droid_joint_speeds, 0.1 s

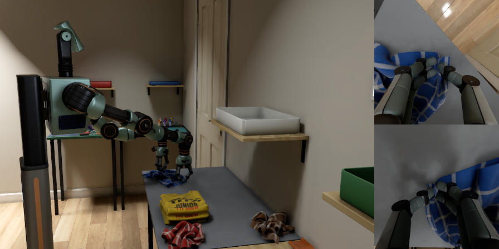R joints 59 -14 13 -5 -72 -157, 633 -71 778, 0 4 -100, -99 16 1, 0, tips 0 -12 146, 12 7 147, -12 4 147. L joints 38 -10 52 -7 -91 -149, 602 145 777, -1 -1 -100, 90 43 -1, 0, tips 0 10 146, 12 -8 147, -12 -7 147. Torso joints 722. Base. Camera -183 -1638 1413, 46 87 -18, 88 -47 1

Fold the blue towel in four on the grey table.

[0.00, 0.00, 0.00, 0.00, 0.00, 0.00, 1.00, 0.000, -0.013, 0.001, 0.000, 0.000, 0.000, 0.000, 0.000, 0.000, 0.01, 0.00, -0.03, 0.00, 0.01, 0.00, 1.00, 0.000, 0.000, 0.000, 0.000, 0.015, -0.004, 0.000, 0.000, 0.000, 0.000, 0.000, 0.000, 0.00]
